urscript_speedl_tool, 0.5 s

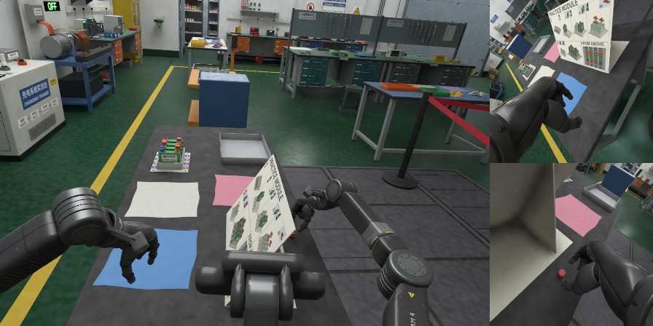R 231 654 891, -24 97 -9, -34 0 94, 23, tips 15 20 125, 16 73 126, 6 43 75, -10 40 66, -21 39 59. L -183 510 505, 0 100 0, -42 0 -91, 27, tips 15 -18 125, 15 -76 125, 6 -44 74, -10 -40 66, -22 -39 60. Base. Camera 1513, 3 44 90, 100 -8 0

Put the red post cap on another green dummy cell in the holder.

speedl(in_tool([0.000, 0.001, 0.009, 0.00, 0.00, 0.00]), a=5) # right
rq_move(195) # right
set_thumb([0.000, 0.000, 0.000]) # right
set_index([0.000, 0.000, 0.000]) # right
set_middle([0.000, 0.000, 0.000]) # right
set_ring([0.000, 0.000, 0.000]) # right
set_little([0.000, 0.000, 0.000]) # right
speedl(in_tool([0.000, 0.000, 0.000, 0.00, 0.00, 0.00]), a=5) # left
rq_move(184) # left
set_thumb([0.000, 0.000, 0.000]) # left
set_index([0.000, 0.000, 0.000]) # left
set_middle([0.000, 0.000, 0.000]) # left
set_ring([0.000, 0.000, 0.000]) # left
set_little([0.000, 0.000, 0.000]) # left
set_base([0.000, 0.000, 0.000])
